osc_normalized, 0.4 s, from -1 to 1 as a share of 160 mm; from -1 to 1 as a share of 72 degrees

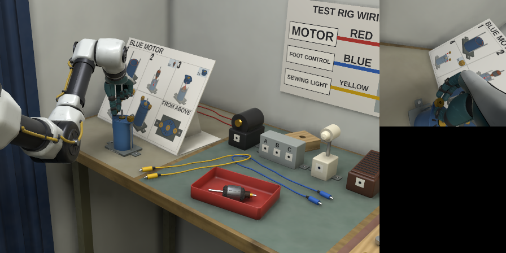R 670 -270 979, 0 -1 -100, 100 9 0, 18, tips 15 30 125, 24 63 125, 6 64 125, -10 40 65, -21 40 59. Base. Camera -664 -590 1477, 92 7 -38, 8 -100 2

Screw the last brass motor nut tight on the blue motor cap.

[-0.001, 0.000, 0.001, 0.001, 0.000, 0.135, 0.76, -0.001, -0.005, -0.004, -0.004, -0.001, -0.003, 0.000, -0.017, -0.002, 0.000, 0.000, 0.000, 0.000, 0.000, 0.000, 0.000, 0.000, 0.000]
